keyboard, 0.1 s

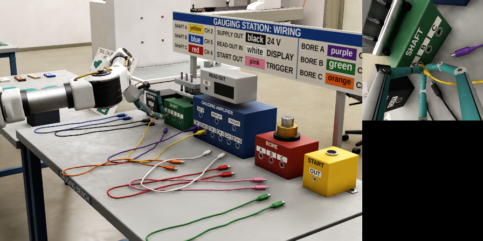R -77 548 1948, 64 65 40, -55 76 -35, 7, tips 0 -4 196, 11 8 199, -10 7 199. Base. Camera 1447, 0 28 96, 100 1 0

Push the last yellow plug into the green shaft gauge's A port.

> a1 f1 s1 x7 thumb 0 -1 1 index 12 5 5 middle -12 5 5
